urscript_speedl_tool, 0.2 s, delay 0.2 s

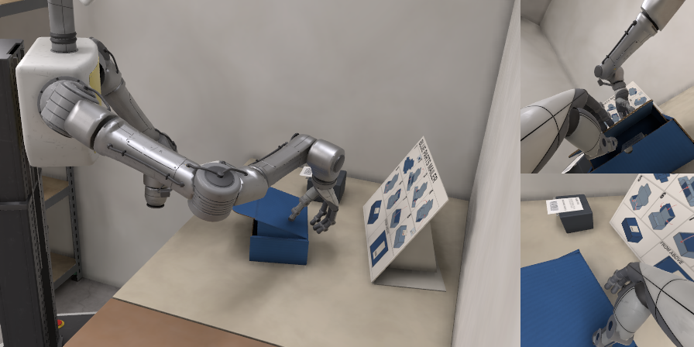R 165 827 1470, -55 84 2, 76 48 45, 77, tips 11 4 134, 25 98 135, 6 98 135, -12 98 131. L -25 780 1510, 76 64 -4, -64 77 3, 18, tips 16 -33 134, 25 -68 136, 6 -68 136, -11 -69 131. Base. Camera 1696, 2 43 90, 100 -5 0

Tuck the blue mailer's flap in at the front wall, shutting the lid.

speedl(in_tool([0.006, -0.022, 0.025, -0.19, 0.03, 0.03]), a=5) # right
rq_move(65) # right
set_thumb([0.000, 0.000, 0.000]) # right
set_index([0.000, 0.000, 0.000]) # right
set_middle([0.000, 0.000, 0.000]) # right
set_ring([0.000, 0.000, 0.000]) # right
speedl(in_tool([0.001, 0.073, 0.001, -0.07, -0.01, 0.02]), a=5) # left
rq_move(209) # left
set_thumb([0.000, 0.000, 0.000]) # left
set_index([0.000, 0.000, 0.000]) # left
set_middle([0.000, 0.000, 0.000]) # left
set_ring([0.000, 0.000, 0.000]) # left
set_base([0.000, 0.000, 0.00])
